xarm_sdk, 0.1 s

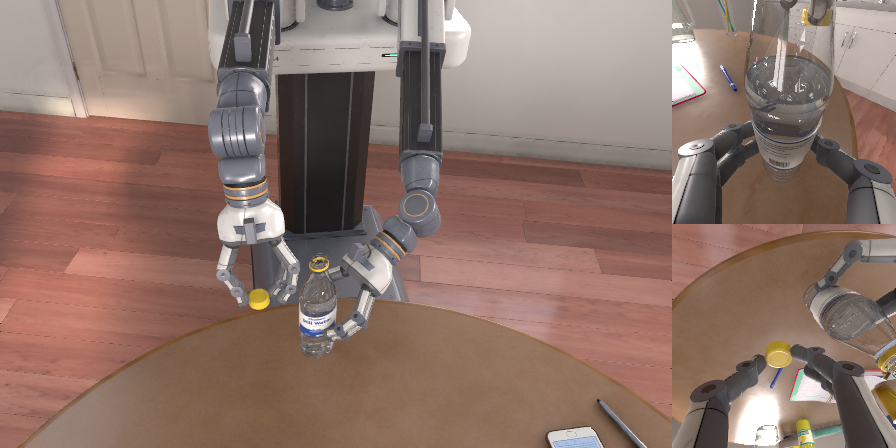R 754 -230 174, 30 7 -95, 2 100 8, 33, tips 0 -28 149, 12 15 147, -12 29 146. L 728 -135 67, 44 -75 -50, -86 -50 0, 48, tips 0 33 145, 12 -33 146, -12 -32 146. Camera 1347 -238 819, -74 14 -65, 16 99 4
right.set_servo_cartesian([754.1, -229.9, 173.6, 175.2, 17.4, 177.4])
right.set_gripper_position(222)
right.move_thumb(0.0, -27.9, 148.5)
right.move_index(11.5, 14.9, 147.5)
right.move_middle(-11.5, 29.4, 146.3)
left.set_servo_cartesian([727.6, -135.1, 67.0, -179.7, -59.9, -60.1])
left.set_gripper_position(321)
left.move_thumb(0.0, 32.7, 144.7)
left.move_index(11.5, -32.7, 146.0)
left.move_middle(-11.5, -31.5, 146.4)

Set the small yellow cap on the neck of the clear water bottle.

right.set_servo_cartesian([746.6, -203.3, 219.2, 175.2, 17.4, 191.2])
right.set_gripper_position(122)
right.move_thumb(0.0, -23.0, 147.6)
right.move_index(11.5, 8.1, 145.0)
right.move_middle(-11.5, 29.7, 146.3)
left.set_servo_cartesian([727.7, -134.9, 67.3, -179.7, -59.9, -60.1])
left.set_gripper_position(222)
left.move_thumb(0.0, 15.7, 140.1)
left.move_index(11.5, -19.2, 143.3)
left.move_middle(-11.5, -18.0, 143.3)
